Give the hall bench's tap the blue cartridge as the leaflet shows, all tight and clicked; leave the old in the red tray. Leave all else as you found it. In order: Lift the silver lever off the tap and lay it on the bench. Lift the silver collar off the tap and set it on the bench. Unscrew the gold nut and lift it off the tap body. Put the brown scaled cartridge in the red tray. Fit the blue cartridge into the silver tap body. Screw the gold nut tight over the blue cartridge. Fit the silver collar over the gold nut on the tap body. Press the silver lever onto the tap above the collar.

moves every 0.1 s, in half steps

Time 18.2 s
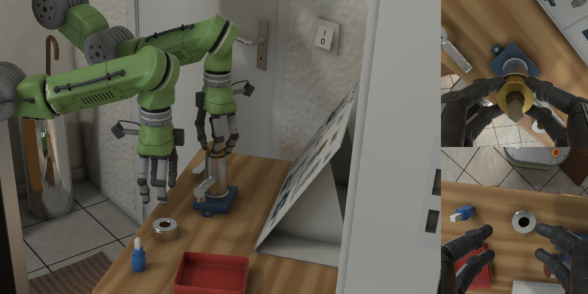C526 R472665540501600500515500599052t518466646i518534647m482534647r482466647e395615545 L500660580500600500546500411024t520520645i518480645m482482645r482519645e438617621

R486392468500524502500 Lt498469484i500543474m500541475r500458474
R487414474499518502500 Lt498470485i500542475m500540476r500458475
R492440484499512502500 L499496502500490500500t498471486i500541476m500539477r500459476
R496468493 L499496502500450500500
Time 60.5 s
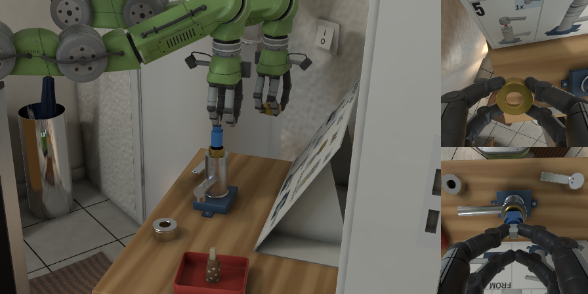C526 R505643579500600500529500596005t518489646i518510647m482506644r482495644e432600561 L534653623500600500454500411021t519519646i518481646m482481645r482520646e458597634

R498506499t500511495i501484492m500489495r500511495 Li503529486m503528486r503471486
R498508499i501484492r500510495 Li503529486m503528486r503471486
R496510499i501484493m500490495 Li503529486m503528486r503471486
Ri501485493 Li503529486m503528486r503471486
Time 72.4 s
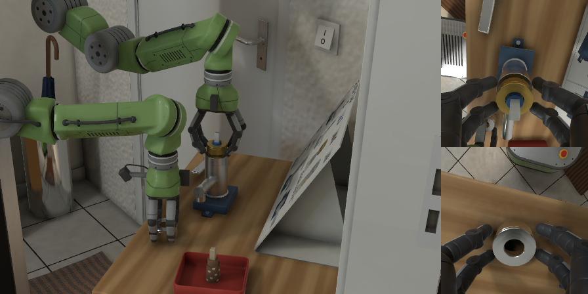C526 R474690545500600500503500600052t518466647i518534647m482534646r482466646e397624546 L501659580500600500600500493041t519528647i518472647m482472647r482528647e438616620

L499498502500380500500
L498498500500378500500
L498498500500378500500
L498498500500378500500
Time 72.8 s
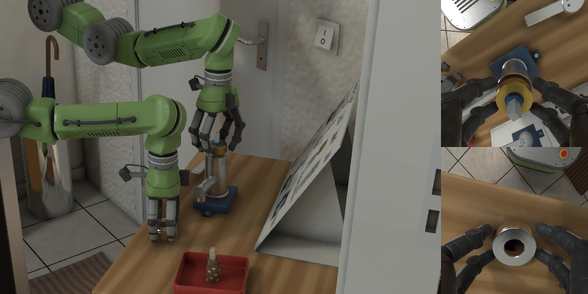C526 R474690545500600500503500600052t518466647i518534647m482534646r482466646e397624546 L501659580500600500576500565041t519528647i518472647m482472647r482528647e437612621

L498498500500378500500
L498498500500380500500
L498498500500378500500
L498498500500378500500
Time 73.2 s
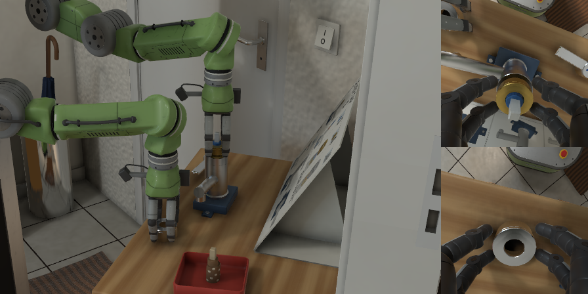C526 R474690545500600500503500600052t518466647i518534647m482534646r482466646e397624546 L501659580500600500487500599041t519528647i518472647m482472647r482528647e436607622

L498498500500378500500
L498498500500378500500
L498498500500380500500
L498498500500380500500
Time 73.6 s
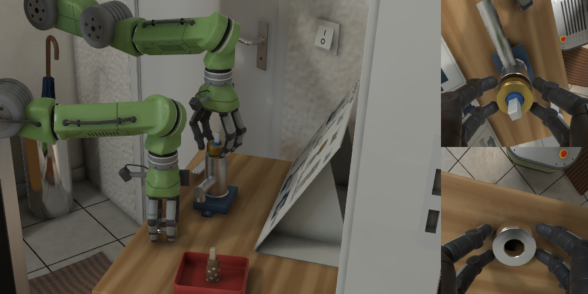C526 R474690545500600500503500600052t518466647i518534647m482534646r482466646e397624546 L501659580500600500415500552041t519528647i518472647m482472647r482528647e436602622

L498498500500378498500e500496500
L499498502500378498500e500504500
L498498500500378500500e502504500
L498496500500386500500e503500497
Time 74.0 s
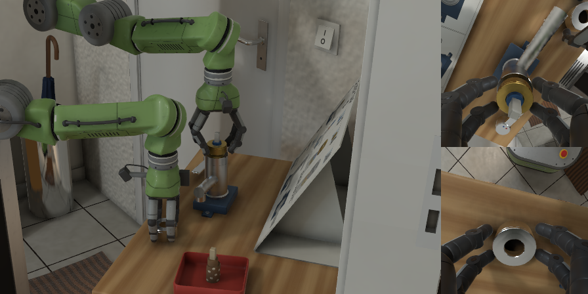C526 R474690545500600500503500600052t518466647i518534647m482534646r482466646e397625546 L501659580500600500406500467041t519528647i518472647m482472647r482528647e436601622

L498500500500428500500
L498498500500472500500
hold
hold
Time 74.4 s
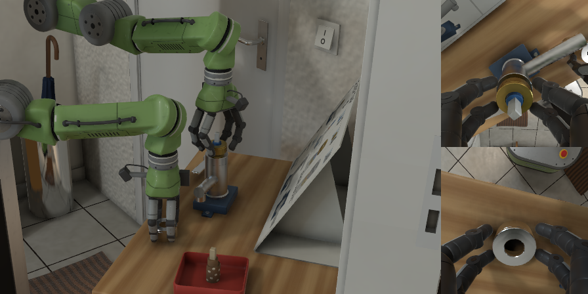C526 R474690545500600500503500600052t518466647i518534647m482534646r482466646e397625546 L501659580500600500421500438041t519528647i518472647m482472647r482528647e436601622

hold
hold
hold
L499500502
R499498502
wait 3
Rt500506500i500494500m500495501r500505501 Lt500494500i500506500m500505500r500495500
Rt500512500i500488500m500489501r500511501
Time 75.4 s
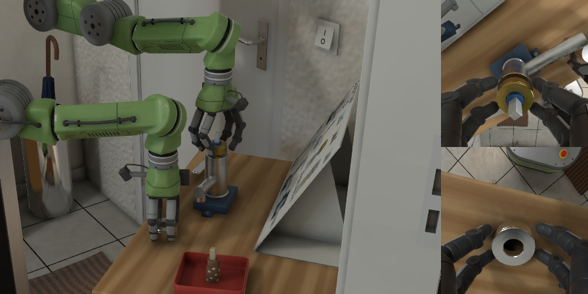C526 R474690545500600500503500600050t518467647i518533647m482533646r482467646e397625546 L501659580500600500421500439039t519527647i518473647m482473647r482527647e436601622

Rm500488500r500512500 Lt500494500i500506500m500505500r500495500
Rt500510497i500485496m500485496r500515496 Lt500494500i500506500m500505500r500495500
Rt500521492i500469487m500469487r500531487 Lt500499500i500502500m500502500r500498500
Rt500528487i500460479m500460480r500540480 Lt500488495i500517493m500516494r500483494
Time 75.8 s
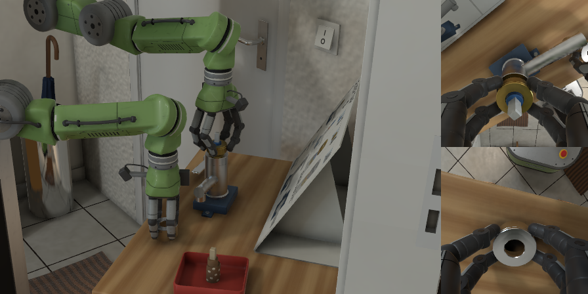C526 R474690545500600500503500600032t519476646i518524646m482525646r482475646e397625546 L501659580500600500421500439028t519522647i518478647m482477647r482523647e436601622

Rt500528487m500461480r500540480 Lt500478490i500532485m500531486r500469486
R498496500i500461479m500461480r500540479 L498498500500508500500t500477489i500533483m500532484r500468484
R498476500i500461480r500540480 L498496500500550498500t499482492i500527488m500525489r500474488
R498456500i500460479r500540479 L498496500500594498500t499483493i500526489m500524490r500475489
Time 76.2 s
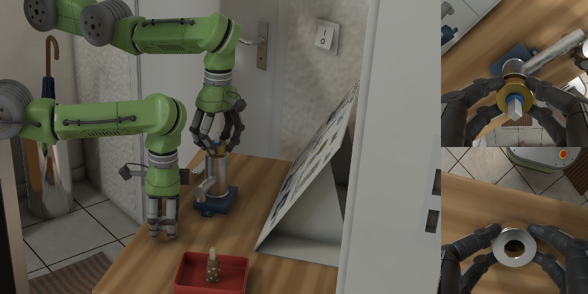C526 R474688545500600500503500600030t520477645i518524646m482524646r482476646e397624546 L501659580500600500413500451023t519520646i518480646m482480646r482521646e436602622

R498446500t499528487m500460479 L498496500500616500500t499482493i500527488m500525489r500473488
R498450500 L498496500500622500500t499479491i500531485m500529486r500469485
R498468500 L499496502500624500500t499476489i500535482m500533483r500466482
R499488502 L499496502500622500500t499475488i500536480m500534482r500464481
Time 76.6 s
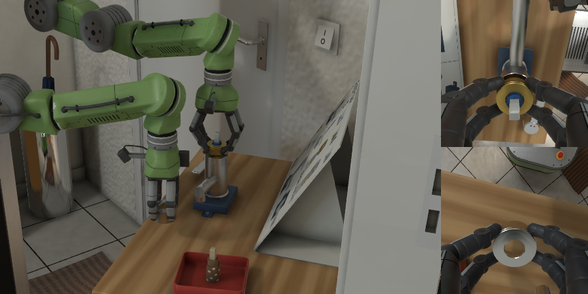C526 R474679545500600501503499600030t520478645i518524646m482524646r482476646e396622546 L501659580500600500403500524024t519520646i518480646m482480646r482520646e436605622

L499496502500622500500i500536481r500465482
L499496502500622500500t499476489m500533483
L499496502500622500500
L498496500500620500500t499477489i500535482r500466483
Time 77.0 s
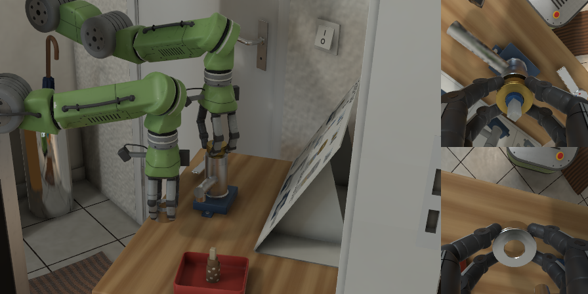C526 R474679545500600500503500600030t520478645i518524646m482524646r482476646e397621546 L501659580500600500468500595023t519519646i518480646m482481646r482520646e436609622

L498496500500622500500
L499496502500622500500i500534482m500532484r500467483
L499496502500622500500
L499496502500622500500
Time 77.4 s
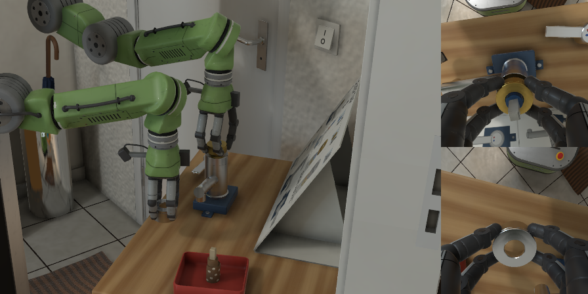C526 R474679545500600500503500600030t520478645i518524646m482524646r482476646e397621546 L501659580500600500543500590023t520519645i518480646m482481646r482520646e437612621

L497496503500622500500
L499496502500622500500t498478490i501534483m501530485r501469484
L499496502500622500500
L499496502500622498500
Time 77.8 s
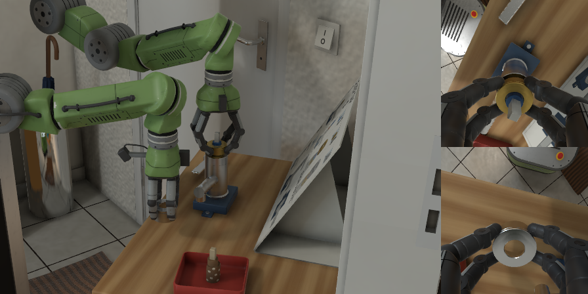C526 R474679545500600500503500600030t520478645i518524646m482524646r482476646e397621546 L501659580499600500599501513022t520518645i518480646m482481645r482519645e438616621

L499496502500622498500
Ri501459478m501460479r501541479 L499496502500622500500t498480491i501533484m501530485r501470485
L499496502500622500500
L499496502500614498500i501532484m501529486r501470486
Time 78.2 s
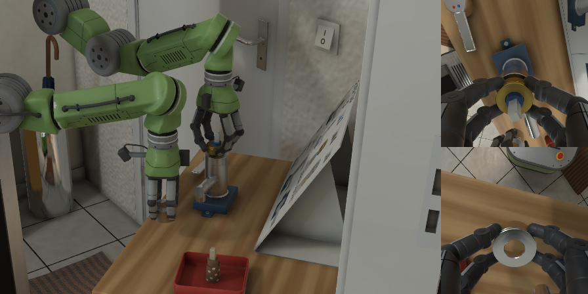C526 R474679545500600500503500600030t520478645i518524646m482524646r482476646e397621546 L501659580499600500572501431022t520518645i518480646m482481645r482519645e439619620

L499496502500572498500
L499496502500528500500
Ri501459479m501460480r501540479 Li501532484m501529486r501470486
Ri501460479m501460480r501540479 Li501532484m501529486r501470486
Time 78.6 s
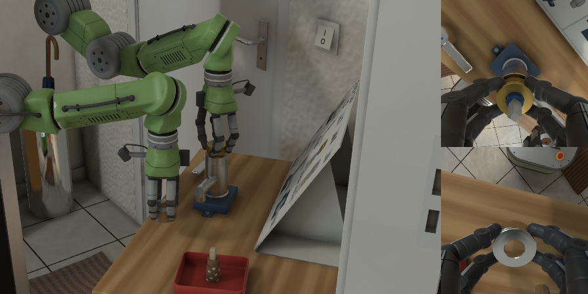C526 R474679545500600500503500600030t520478645i518524646m482524646r482476646e397621546 L501659580500600500546500411022t520518645i518480646m482481645r482519645e439620620

Ri501460479m501460480r501540479 Lt499485494i501525489m501522490r501477490
Rt498527487i501459478m501460479r501540479 Lt499495498i500509497m500508497r500492497
Ri501459478m501460479r501540479 Lt500501500i500499500m500499500r500501500
Ri501459478m501460479r501541479 Lt500501500i500499500m500499500
Rt499528487i501459478m501459479r501541478 L498496500500498500500t500501500i500499500m500498500r500501500
Ri501459478m501459479r501541478 L498498500t500502500i500498500m500498500r500501500
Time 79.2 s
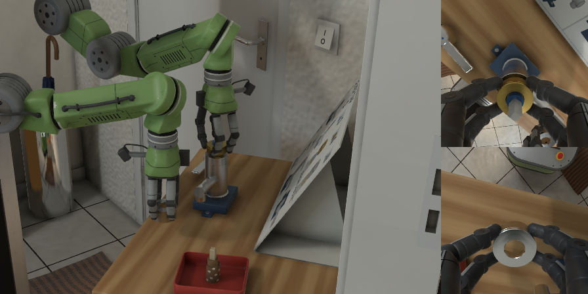C526 R474679545500600500503500600030t519477646i518524646m482524646r482476646e397621546 L501659580500600500546500411027t520521646i518478646m482479646r482522646e439620620

Ri501459478m501459479r501541478 L498498500500490500500t499505500i500495500m500495500r500504500
Ri501459477m501459478r501541478 L499500502500450500500t499507500i500494500m500494500r500505500
Ri501459478m502459479r501541479 L499500502500406500500t499505500r500506500
Ri502459478m502459479r502541479 L498500500500382500500i500498500r500503500
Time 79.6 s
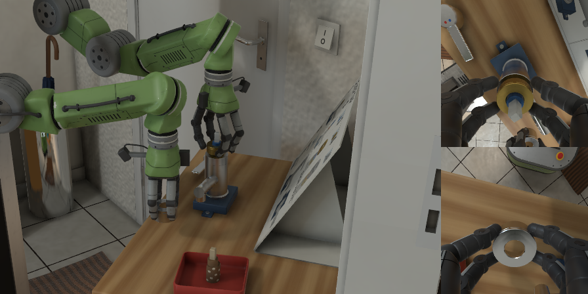C526 R474679545500600500503500600030t519477646i518523646m482524646r482476646e397621546 L501659581500600500566501425038t520527646i518473646m482474646r482526646e439619620

Ri502459478m502459479r502541478 L498498500500378500500
Ri502459478m502459479r502541478 L498498500500378500500
Ri502459478m502459479r502541479 L496498501500378500500t499500500
Ri502459478m502459479r502541479 L498498500500378500500
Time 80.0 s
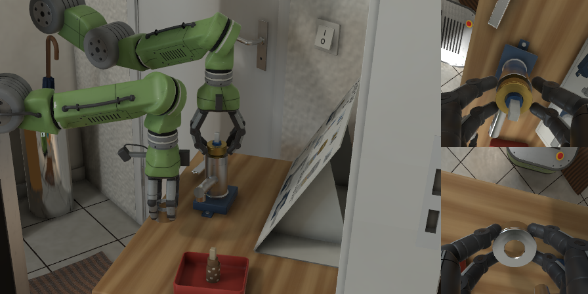C526 R474679545500600500503500600030t519477646i518524646m482524646r482476646e397621546 L501659581499600500599501515040t519528646i518472647m482472646r482529646e438614621

Ri502459478m502459479r502541479 L498498500500378500500
Ri502459478m502459479r502541479 L498498500502380500500
Ri502459478m502459479r502541479 L498500500500380500500e498486500
Ri502459478m502459479r502541479 L498498500500378500500
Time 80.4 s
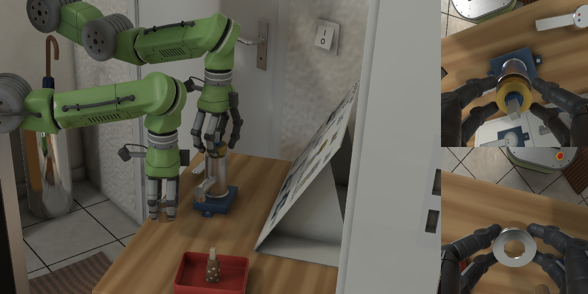C526 R474679545500600500503500600030t519477646i518523646m482524646r482476646e397621546 L501659580500600500551500586040t518528646i518472647m482472646r482529646e437610621

Ri502459478m502459479r502541479 L498498500500378500500
Ri502459478m502459479r502541479 L496498501500378500500
Ri502459478m502459479r502541479 L498498500500378500500
Ri502459478m502459479r502541479 L498498500500378500500
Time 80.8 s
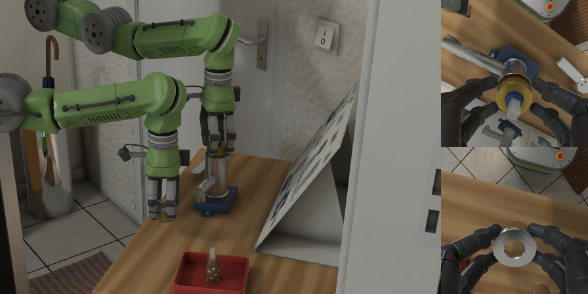C526 R474679545500600500503500600030t519477646i518523646m482524646r482476646e397621546 L501659580500600500465500594040t518528646i518472647m482472646r482529646e436605622

Ri502459478m502459479r502541479 L498498500500378500500e500486500
Ri502459478m502459479r502541479 L498498500500378500500
Ri502459478m502459479r502541479 L498498500500380500500
Ri502459478m502459479r502541479 L498498500500378498500e500490500
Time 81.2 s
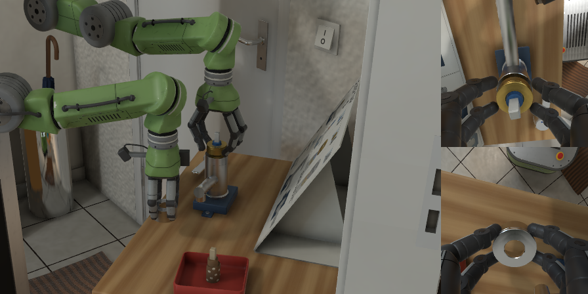C526 R474679545500600500503500600030t519477646i518523646m482524646r482476646e397621546 L501659580500600500409500542040t518528646i518472647m482472646r482529646e436602622

Ri502459478m502459479r502541479 L498498500500378498500e500498500
Ri502459478m502460479r502541479 L498498500500378500500e502502500
Ri502459478m502460479r502541479 L496498501500386500500
Ri502459478m502459479r502541479 L499500502500428500500
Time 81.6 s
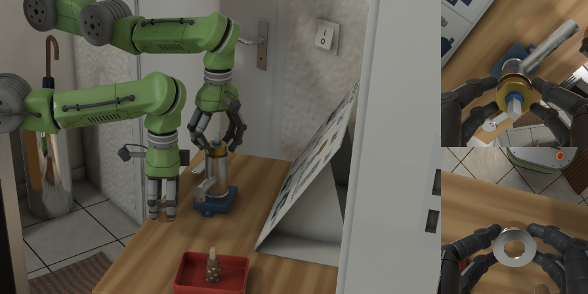C526 R474679545500600500503500600030t519477646i518524646m482524646r482476646e397622546 L501659580500600500414500448040t518528646i518472647m482472646r482529646e436601622

Ri502459478m502459479r502541479 L499500502500474500500
Ri502459478m502459479r502541479 L498498500500496500500
Ri502459478m502459479r502541479
Ri502459478m502459479r502541479
Ri502459478m502459479r502541479 Lt500499500i500503500m500502500r500498500
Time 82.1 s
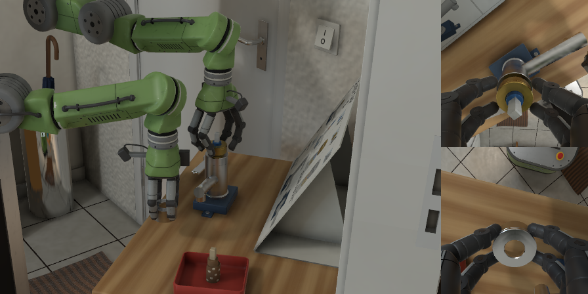C526 R474679545500600500503500600030t519477646i518523646m482524646r482476646e397621546 L501659581500600500421500438040t518528646i518472647m482472646r482529646e436600622

Ri502459478m502459479r502541479 Lt500493500i500508500m500507500r500493500
Ri502459478m502460479r502541479 Lt500491500i500505500m500509500r500490500
Ri502459478m502460479r502541479 Lt500497500i500505500m500504500r500496500
Ri502459478m502459479r502541479 Lt500502500i500505500r500496500
Ri502459478m502459479r502541479 Lt500493498i500511497m500510497r500490497
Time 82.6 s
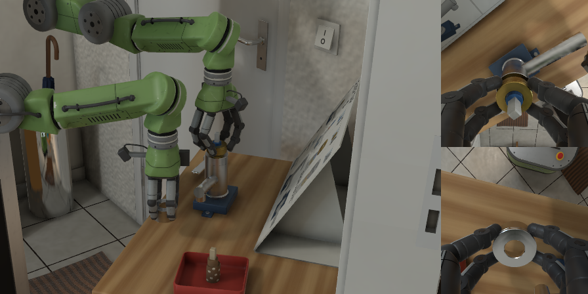C526 R474679545500600500503500600030t519477646i518524646m482524646r482476646e397621546 L501659580500600500421500439030t518523646i518478647m482477646r482522646e436600622

Ri502459478m502459479r502541479 Lt500477491i500531486m500531486r500470486
Ri502459478m502459479r502541479 Lt500465482i500546470m500546472r500454471
Ri502459478m502459479r502541479 L498498500500508500500t500464479i500548466m500548468r500452467
Ri502459478m502459479r502541479e502498500 L498498500500550500500t499468482i500545469m500544471r500455470e502514500
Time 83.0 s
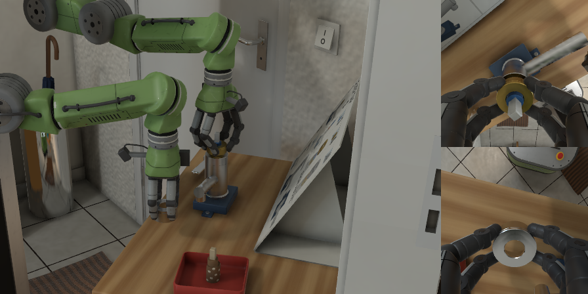C526 R474679545500600500503500600030t519477646i518523646m482524646r482476646e397621546 L501659581500600500420500440020t520517645i518481645m482481645r482519645e436600622

Ri502459478m502460479r502541479 L498496500500594500500t498473486i500541475m500541475r500458475
Ri502459478m502460479r502541479 L496496501498618500500t497476488i500539477m500538478r500461477
Ri502459478m502460479r502541479 L496496501498622500500t497477489i500537479m500537479r500462479
Ri502459477m502459479r502541478 L496498501498622500500t497478489i500536480m500536480r500463480
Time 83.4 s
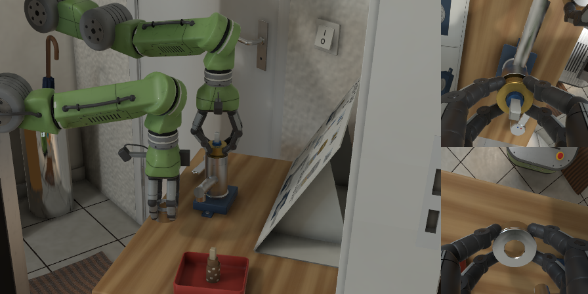C526 R474679545500600500503500600030t519477646i518524646m482524646r482476646e397621546 L501659580500600500401500513020t520517645i518481645m482481645r482519645e436604622

Ri502459477m502459479r502541478 L496498501500622500500t498478490i501535481m501535481r501464481
Ri502459477m502459479r502541478 L496498501500622500500t498479490m501534482r501465481
Ri502459477m502459479r502541478 L496498501500622500500i501534482m501534482r501465482
Ri502459477m502459479r502541478 L497498503499622502500i501534482m501534482r501466482
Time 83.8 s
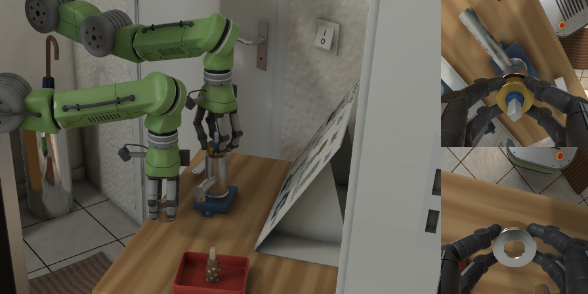C526 R474679545500600500503500600030t519477646i518523646m482524646r482476646e397621546 L501659580501600500447500585020t520517645i518481645m482481645r482519645e436608622

Ri502459477m502459479r502541478 L497498503500622502500
Ri502459477m502459479r502541478 L497498503500622500500t497480491i501533483m501533483r501466483
Ri502459477m502459479r502541478 L497498503500622500500
Ri502459477m502459479r502541478 L499498502500622500500i501533483m501533483r501466483
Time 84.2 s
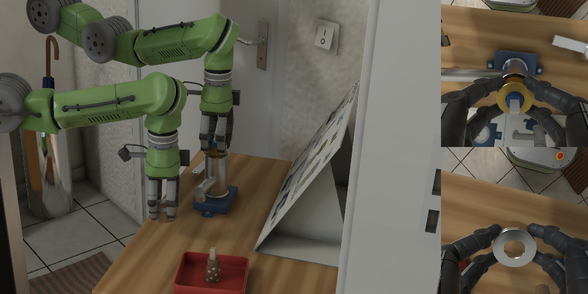C526 R474679545500600500503500600030t519477646i518523646m482524646r482476646e397621546 L501659580500600499532501595020t520518645i518481646m482481645r482519645e437612621

Ri502459477m502459479r502541478 L499498502502622500500i501533483m501533483r501466483
Ri502459477m502459479r502541478 L499498502502622500500i501533483m501533483r501467483
Ri502459477m502459479r502541478 L499498502500624500500i501532483m501532483r501467483
Ri502459477m502459479r502541478 L499498502500622500500t498480491i502532483m502532483r502467483
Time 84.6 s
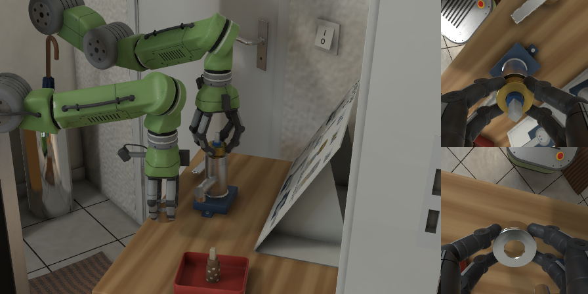C526 R474679545500600500503500600030t519477646i518523646m482524646r482476646e397621546 L501659580500600500590500544020t520518645i518481646m482481645r482519645e437615621

Ri502459477m502459479r502541478 L499498502500622500500i502532484m502532484r502467483
Ri502459477m502459479r502541478 L499498502502622500500i502532484m502532484r502467483
Ri502459477m502459479r502541478 L499498502502622500500i502532484m502532484r502467483
Ri502459477m502459479r502541478 L498498500500622500500i502532484m502532484r502467483
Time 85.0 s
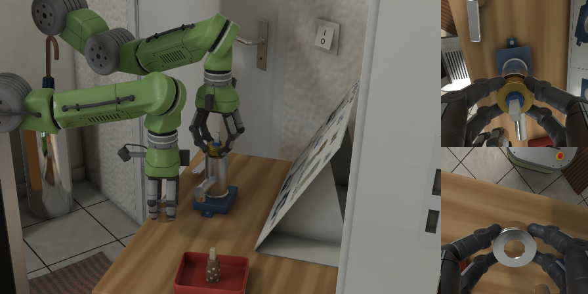C526 R474679545500600500503500600030t519477646i518523646m482524646r482476646e397621546 L501659580500600500591500458020t520518645i518481646m482481645r482519645e438619620

Ri502459477m503459479r502541478 L498498500500614500500i502532484m502532484r502467483
Ri502459477m503459479r503541478 L498498500500572500500i502532484m502532484r502467483
Ri502459477m503459479r503541478 L498498500500526500500t497481491i502532484m502532484r502467483
Ri502459477m503459479r503541478 Li502532484m502532484r502468484
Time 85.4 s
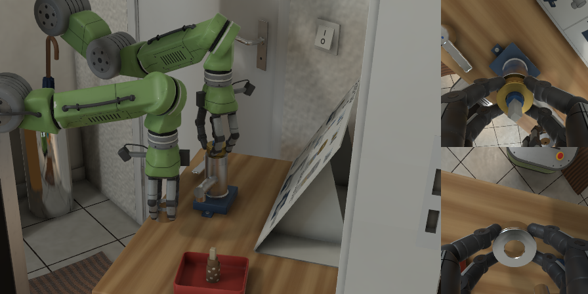C526 R474679545500600500503500600030t519477646i518523646m482524646r482476646e397621546 L501659580500600500547501412020t520518645i518481646m482481645r482519645e439620620

Ri503459477m503459479r503541478 Li502531484m502532484r502468484
Ri503459477m503459479r503541478 Lt499485494i502525489m502525489r502475489
Ri503459477m503459479r503541478 Lt499495498i501509497m501509497r501491497
Ri503459477m503459479r503541478 Lt500501500i500499500m500499500r500501500
Ri503459477m503459479r503541478 Lt500501500i500499500r500501500
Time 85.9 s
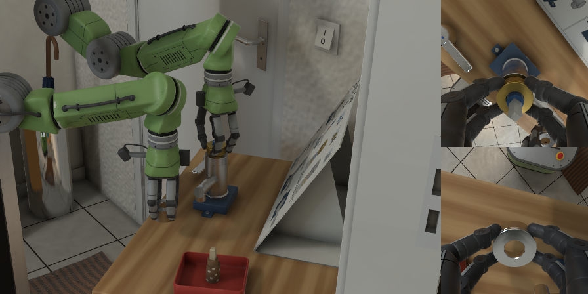C526 R474679545500600500503500600030t519477646i518523646m482524646r482476646e397621546 L501659581500600500547500411023t520519645i518480646m482480646r482521646e439620620

Ri503459477m503459479r503541478 L498498500t500501500i500499500m500499500r500501500
Ri503459477m503459479r503541478 Lt500502500i500499500m500499500r500501500
Ri503459477m503459479r503541478 L498498500500492500500t499505500i500495500m500495500r500504500
Ri503459477m503459479r503541478 L498498500500454500500t498507500i500493500m500494500r500506500
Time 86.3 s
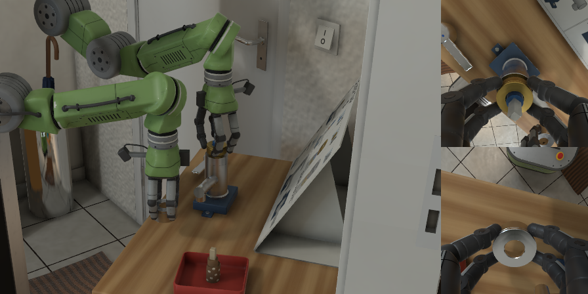C526 R474679545500600500503500600030t519477646i518523646m482524646r482476646e397621546 L501659580500600500552501415031t520523645i518476646m482476646r482524646e439620620

Ri503459477m503459479r503541478 L498498500500410498500t498508501i500493500m500493500
Ri503459477m503459479r503541478 L498498500500388498500t499504501i500497500m500497500
Ri503459477m503459479r503541478 L498500500500384500500t500501501m500499501r500501501
Ri503459477m503459479r503541478 L498498500500384500500
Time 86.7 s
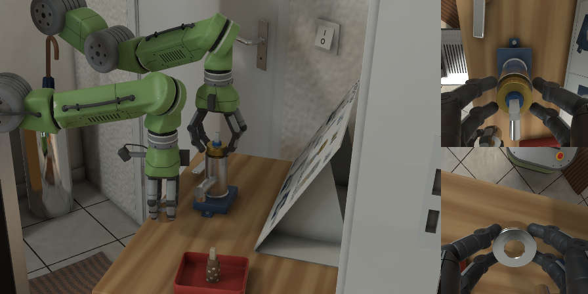C526 R474679545500600500503500600030t519477646i518523646m482524646r482476646e397621546 L501659580500600500595500468041t519529646i518471646m482472646r482528646e438617620

Ri503459477m503459479r503541478 L498498500500384500500
Ri503459477m503459479r503541478 L498498500500382500500
Ri503459477m503459479r503541478 L499500502500382500500
Ri503459477m503459479r503541478 L499500502500384500500
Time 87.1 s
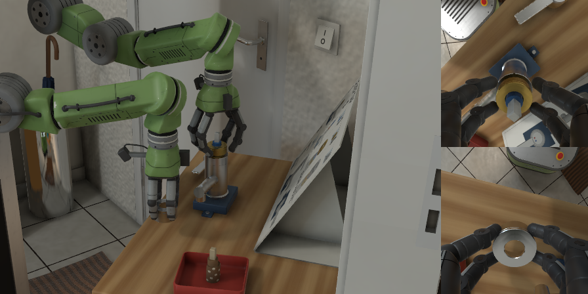C526 R474679545500600500503500600030t519477646i518523646m482524646r482476646e397621546 L501659580500600500580500559040t519528647i518472646m482472647r482528647e437612621

Ri503459477m503459479r503541478 L498498500500384500500
Ri503459477m503459479r503541478 L498498500500384500500
Ri503459477m503459479r503541478 L498498500500382500500
Ri503459477m503459479r503541478 L498498500500384500500
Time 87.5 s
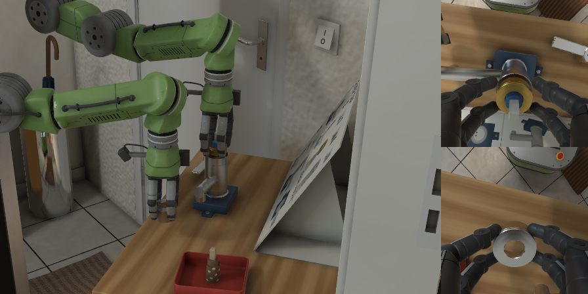C526 R474679545500600500503500600030t519477646i518523646m482524646r482476646e397621546 L501659581500600500508500600040t519528647i518472646m482472647r482528647e436608621

Ri503459477m503459479r503541478 L498498500500384500500e498486500
Ri503459477m503459479r503541478 L498500500500382500500
Ri503459477m503459479r503541478 L498500500500382500500
Ri503459477m503459479r503541478 L498498500500382498500
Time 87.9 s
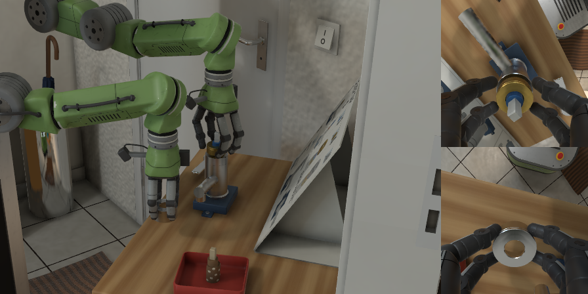C526 R474679545500600500503500600030t519477646i518523646m482524646r482476646e397621546 L501659580500600500430500572040t519528647i518472646m482472647r482528647e436604622

Ri503459477m503459479r503541478 L498498500500382498500
Ri503459477m503459479r503541478 L498498500500384500500e500486500
Ri503459477m503459479r503541478 L496498501500384500500e502496500
Ri503459477m503459479r503541478 L498500500500384500500e502498500
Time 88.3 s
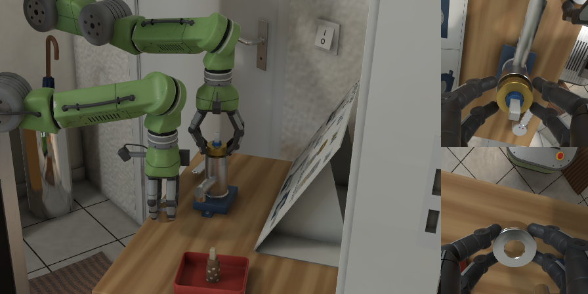C526 R474679545500600500503500600030t519477646i518523646m482524646r482476646e397621546 L501659580500600500400500495040t519528647i518472646m482472647r482528647e436601622

Ri503459477m503459479r503541478 L498500500500384500500e502502500
Ri503459477m503459479r503541478 L498498500500382500500e502502500
Ri503459477m503459479r503541478e502500500 L498498500500390500500e502506500
Ri503459477m503459479r503541478 L498498500500430500500
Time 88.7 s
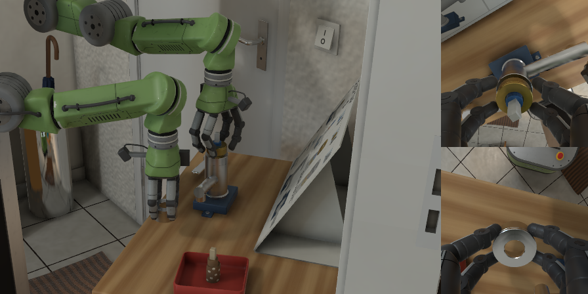C526 R474679545500600500503500600030t519477646i518523646m482524646r482476646e397621546 L501659580500600500434500425040t519528647i518472646m482472647r482528647e436601622

Ri503459477m503459479r503541478 L499500502500474500500
Ri503459477m503459479r503541478 L498498500
Ri503459477m503459479r503541478
Ri503459477m503459479r503541478 Lt500497500i500502500m500503500r500497500
Ri503459477m503459479r503541478 Lt500495500i500508500m500505500r500494500
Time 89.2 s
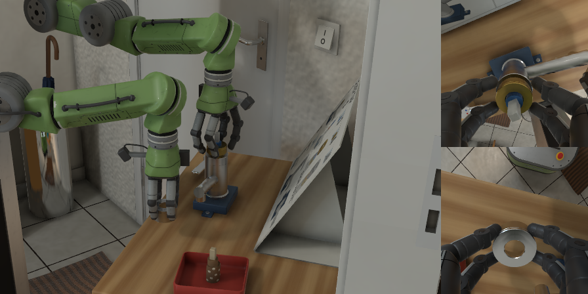C526 R474679545500600500503500600030t519477646i518523646m482524646r482476646e397621546 L501659580500600500438500422038t519527647i518472646m482473647r482527647e436601622

Ri503459477m503459479r503541478 Li500510500m500505500
Ri503459477m503459479r503541478 Lt500495500i500504500m500505500r500494500
Ri503459477m503459479r503541478 Lt500495500m500505500r500495500
Ri503459477m503459479r503541478 Lt500494498i500509497m500509497r500490497
Ri503459477m503459479r503541478 Lt500481492i500530487m500529487r500471487
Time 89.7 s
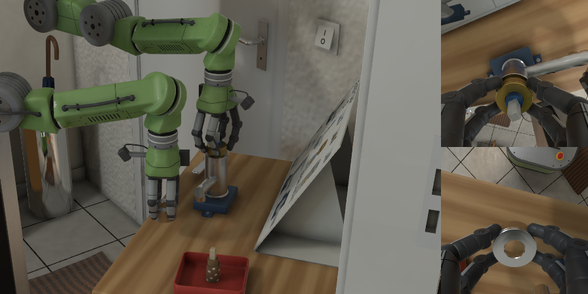C526 R474679545500600500503500600030t519477646i518523646m482524646r482476646e397621546 L501659580500600500438500422027t519521647i518478646m482477647r482522647e436601622

Ri503459477m503459479r503541478 Lt500471484i500544474m500543474r500457474
Ri503459477m503459479r503541478 L499498502500508498500t499472486i500542476m500541476r500459476
Ri503459477m503459479r503541478 L496496501500548498500t499477488i500538478m500539478r500461477
Ri503459477m503459479r503541478 L496496501500590500500t498479490i500536481m500536481r500462479
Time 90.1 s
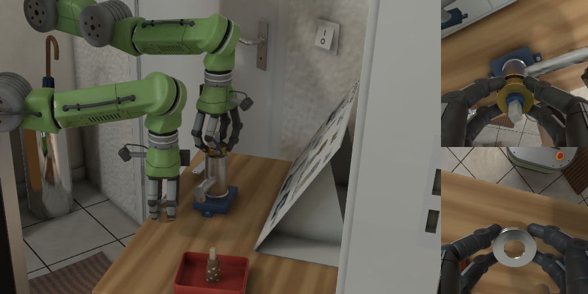C526 R474679545500600500503500600030t519477646i518523646m482524646r482476646e397621546 L501660580500600500428500431019t520517644i518482645m482480645r482520646e435602622

Rt498528487i503459477m503459479r503541478 L496496501500614500500i500535481m500535481r500463480
Ri503459477m503459479r503541478 L496496501500618500500t498480491i500534482m500535482
Ri503459477m503459479r503541478 L496496501500618500500r500464481
Ri503459477m503459479r503541478 L496496501500618500500t498481491m500534482
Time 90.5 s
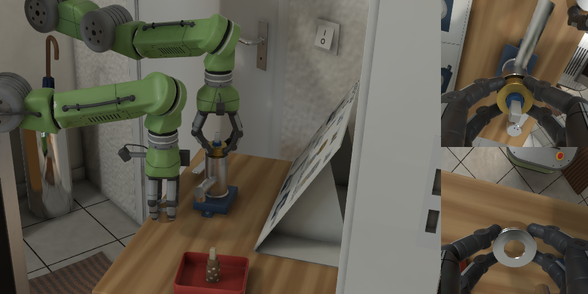C526 R474679545500600500503500600030t518477646i518523646m482525646r482476646e397621546 L501660580500600500400500507019t520517645i518482645m482480645r482520646e436605622

Ri503458477m503459479r503541478 L497496503500618500500i500533483m500534483r500465482
Ri503458477m503459479r503541478 L499496502498618500500m501533483
Ri503458477m503459479r503541478 L499496502498618500500t498482492i501533483r501465482
Ri503458477m503459479r503541478 L499496502500618500500
